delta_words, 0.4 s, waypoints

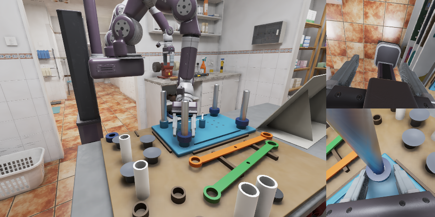R 70 271 503, -10 72 -69, -99 -1 14, 56. L 38 55 1196, 0 100 0, 43 0 -90, 94. Base. Camera 1192, -1 32 95, 100 2 0

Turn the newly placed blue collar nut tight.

R left 6 near 29 tipaway 0 L left 1 near 1 tipaway 0 B500500500
